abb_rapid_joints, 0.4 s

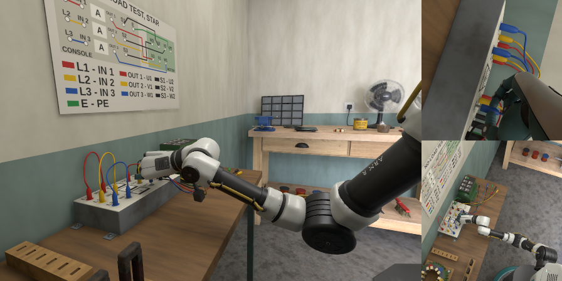R joints 25 27 99 12 -44 -56, 641 -437 91, 63 -65 -42, 74 67 6, 0, tips 18 36 106, 19 56 107, 7 45 62, -10 43 56, -22 41 51. Torso joints 246. Base. Camera 291 123 306, 25 -95 -17, -97 -25 -2
MoveAbsJ [24.9,26.6,98.9,12.2,-44.4,-56.4], vmax, fine, tool0;
g_MoveTo 0.0;
Set_thumb [18.2,35.5,105.6];
Set_index [19.3,55.5,107.5];
Set_middle [6.5,44.6,62.5];
Set_ring [-10.4,42.5,55.7];
Set_little [-22.0,41.3,51.2];
Set_torso [245.7];
Set_base [0.0,0.0,0.0];

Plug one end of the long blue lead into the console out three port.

MoveAbsJ [24.5,26.3,98.6,11.8,-43.8,-56.3], vmax, fine, tool0;
g_MoveTo 0.3;
Set_thumb [23.2,59.6,89.6];
Set_index [24.3,33.6,90.5];
Set_middle [6.6,44.7,62.4];
Set_ring [-10.6,42.8,55.3];
Set_little [-21.5,41.3,51.2];
Set_base [-0.1,0.0,0.0];
